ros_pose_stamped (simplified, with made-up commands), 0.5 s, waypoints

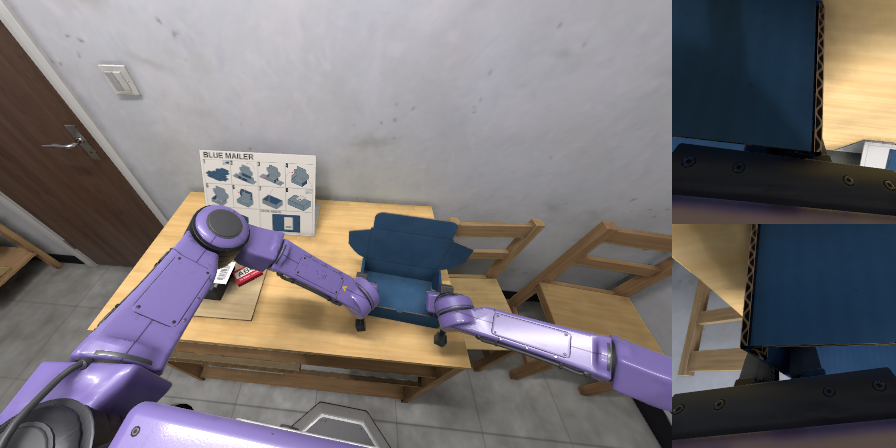R 502 -243 40, 61 -13 -78, 3 99 -13, 16. L 509 -6 29, 60 -2 -80, 4 100 1, 14. Base. Head 9 48. Camera 124 11 734, 66 10 -74, 16 -99 0
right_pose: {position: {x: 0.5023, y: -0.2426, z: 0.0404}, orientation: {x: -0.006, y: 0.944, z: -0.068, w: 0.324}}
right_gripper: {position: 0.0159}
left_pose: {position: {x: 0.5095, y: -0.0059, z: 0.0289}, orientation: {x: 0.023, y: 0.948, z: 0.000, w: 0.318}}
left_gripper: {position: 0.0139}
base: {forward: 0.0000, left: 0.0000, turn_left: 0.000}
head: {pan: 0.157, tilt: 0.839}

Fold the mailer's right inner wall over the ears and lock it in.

right_pose: {position: {x: 0.5045, y: -0.2428, z: 0.0368}, orientation: {x: 0.016, y: 0.946, z: -0.018, w: 0.323}}
right_gripper: {position: 0.0046}
left_pose: {position: {x: 0.5093, y: -0.0062, z: 0.0179}, orientation: {x: 0.025, y: 0.946, z: 0.003, w: 0.323}}
left_gripper: {position: 0.0127}
base: {forward: 0.0000, left: 0.0000, turn_left: 0.001}
